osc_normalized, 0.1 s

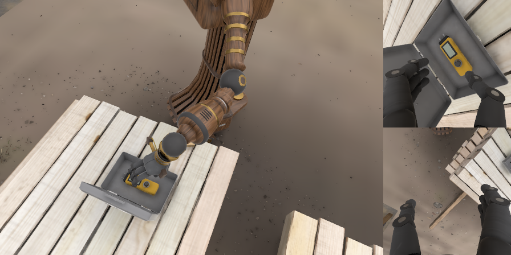R 667 22 1346, 0 0 -100, 0 100 0, 126, tips 0 -75 145, 23 74 147, 0 74 147, -23 74 147. L 585 677 930, 41 -9 -91, -91 -1 -41, 73, tips 0 46 145, 23 -44 146, 0 -44 146, -23 -45 146. Camera 653 1059 1853, -28 -47 -84, -92 39 9

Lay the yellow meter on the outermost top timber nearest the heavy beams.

[-0.001, 0.001, 0.000, 0.000, 0.000, 0.000, -1.00, 0.000, 0.000, 0.000, 0.000, 0.000, 0.000, 0.000, 0.000, 0.000, 0.000, 0.000, 0.000, -0.004, -0.004, -0.037, -0.147, -0.008, 0.218, -0.17, 0.000, 0.000, 0.000, 0.000, 0.000, 0.000, 0.000, 0.000, 0.000, 0.000, 0.000, 0.000]
